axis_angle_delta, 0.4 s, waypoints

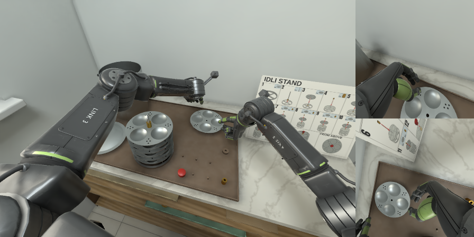R 609 35 967, 35 77 -53, 5 -58 -81, 19, tips 15 29 124, 23 64 125, 7 64 125, -10 40 66, -21 39 60. L 736 182 969, 39 -31 -87, -62 -79 0, 12, tips 15 -34 124, 24 -60 125, 6 -60 125, -10 -40 66, -22 -39 59. Base. Camera 102 34 1441, 67 29 -68, 40 -92 0

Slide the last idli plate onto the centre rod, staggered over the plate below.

right position: 2.0 -0.7 -3.5; rotation: 0.46 0.41 -0.79 23.2; gripper: 2.0; thumb: 0.0 0.0 0.0; index: 0.0 0.1 0.0; middle: 0.0 0.0 -0.1; ring: 0.0 0.0 0.0; little: 0.0 0.0 0.0
left position: 1.7 -1.3 -4.2; rotation: 0.05 -0.10 0.99 5.6; gripper: 1.2; thumb: 0.0 0.0 0.0; index: 0.0 0.0 0.0; middle: 0.0 0.0 0.0; ring: 0.0 0.0 -0.1; little: 0.0 0.0 0.0
base: 0.0 0.0 0.0
